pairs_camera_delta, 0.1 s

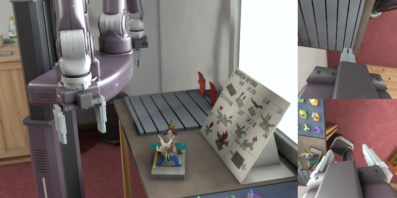R -165 83 1026, 4 94 35, -85 22 -49, 94. L -51 -169 1909, 4 93 37, -98 10 -15, 4. Base. Camera 719, -4 -94 -35

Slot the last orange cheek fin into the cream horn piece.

R: position x=+0 y=+0 z=+0 | L: position x=+36 y=+5 z=-43 rotation rx=-0.7 ry=+0.8 rz=+0.1 grip=-4 | base forward=+0 left=+0 turn_left=+0.0
